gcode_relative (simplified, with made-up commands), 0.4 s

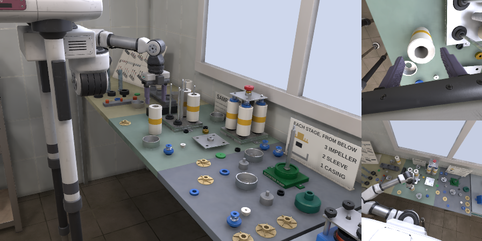R 541 107 154, 0 0 -100, 100 8 0, 68. Base. Camera -38 -1109 588, 47 80 -36, 87 -49 4

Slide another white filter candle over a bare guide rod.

G91 G1 X-1.6 Y0.1 Z-30.8
